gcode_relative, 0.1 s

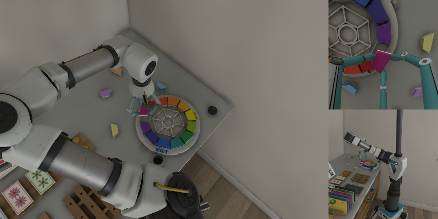R 63 -570 67, 0 -1 -100, 85 -52 0, 40, tips 0 -29 200, 22 12 200, -21 13 199. Base. Camera 152 -188 818, -20 -42 -88, -95 30 7

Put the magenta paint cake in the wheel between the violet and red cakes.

G91 G1 X0.2 Y1.6 Z-3.1 A0.1 B0.1 C0.4 S25.3
